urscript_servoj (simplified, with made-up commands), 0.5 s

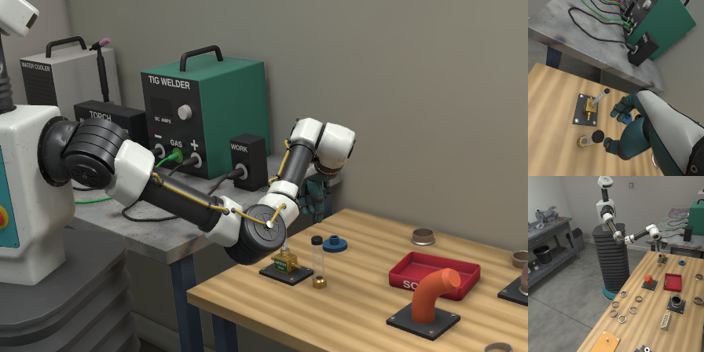R joints 28 42 87 67 -88 -40, 510 -412 187, 0 0 -100, 73 69 1, 38, tips 15 21 124, 24 73 126, 6 73 125, -10 40 66, -22 40 59. Torso joints 453. Base. Camera -1147 -958 916, 87 35 -34, 34 -94 -8
servoj([0.4970, 0.7375, 1.5234, 1.1636, -1.5435, -0.6924])
rq_move(155)
set_thumb([0.015, 0.021, 0.124])
set_index([0.024, 0.073, 0.126])
set_middle([0.006, 0.073, 0.125])
set_ring([-0.010, 0.040, 0.066])
set_little([-0.022, 0.040, 0.059])
set_torso([0.453])
set_base([0.000, 0.000, 0.0000])

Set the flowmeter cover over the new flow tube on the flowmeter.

servoj([0.4816, 0.7211, 1.4465, 1.1621, -1.5184, -0.8038])
set_index([0.024, 0.074, 0.125])
set_little([-0.021, 0.039, 0.060])
set_base([0.000, 0.000, -0.0003])
